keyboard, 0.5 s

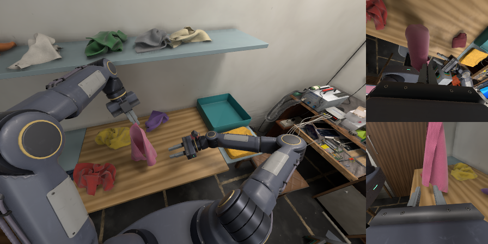R -60 618 355, -95 24 -20, -21 1 98, 33. L -202 421 387, 30 94 -17, 79 -14 60, 2. Base. Camera 1572, 0 73 68, 100 0 0

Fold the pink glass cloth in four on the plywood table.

R> a20 r20 s29 e11 x3 L> x2
